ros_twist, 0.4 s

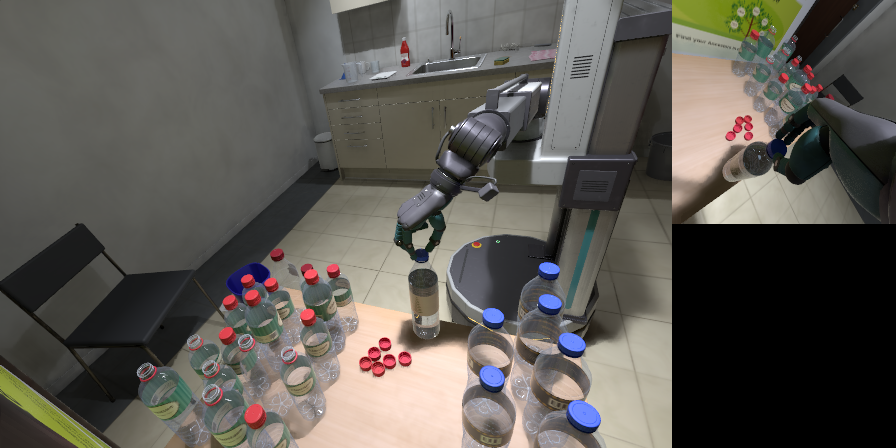R 209 773 976, 0 0 -100, 84 54 0, 20, tips 13 31 120, 24 66 123, 7 66 122, -8 30 74, -17 31 66. Camera 60 1276 1409, 47 -70 -54, -88 -44 -20

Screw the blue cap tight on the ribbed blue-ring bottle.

twist: {linear: {x: 0.000, y: 0.002, z: -0.006}, angular: {x: 0.00, y: 0.00, z: -0.54}}
gripper: {position: 0.005}
thumb: {thumb_x: 0.000, thumb_y: 0.000, thumb_z: 0.000}
index: {index_x: 0.000, index_y: 0.000, index_z: 0.000}
middle: {middle_x: 0.000, middle_y: 0.000, middle_z: 0.000}
ring: {ring_x: 0.000, ring_y: 0.000, ring_z: 0.000}
little: {little_x: 0.000, little_y: 0.000, little_z: 0.000}
